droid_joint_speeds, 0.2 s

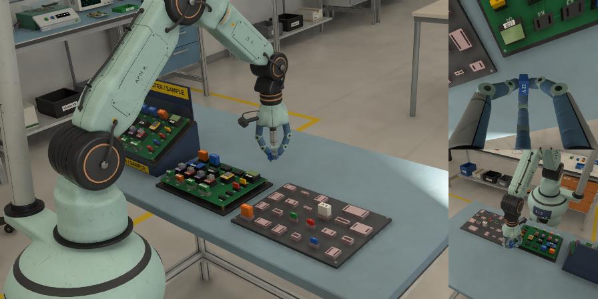R joints 3 33 94 1 45 -45, 524 -28 66, 1 0 -100, 76 66 1, 13, tips 0 -14 146, 13 8 146, -12 7 146. Torso joints 286. Base. Camera -528 -937 740, 62 66 -43, 69 -72 -9

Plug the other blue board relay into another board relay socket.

[-0.24, -0.22, 0.44, -0.01, -0.21, 1.80, 1.00, 0.000, 0.000, 0.000, 0.000, 0.000, 0.000, 0.000, 0.000, 0.000, 0.000, 0.000, 0.000, 0.00]
